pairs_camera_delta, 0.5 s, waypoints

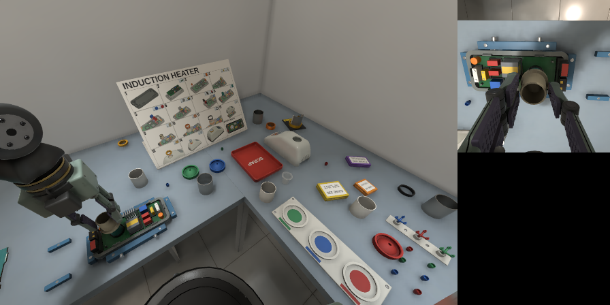R -282 146 384, 5 71 71, -83 43 -37, 39. Base. Camera 466, 0 -73 -68

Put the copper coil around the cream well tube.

position x=+0 y=-30 z=-28 grip=-1 | base forward=+0 left=+0 turn_left=+0.0
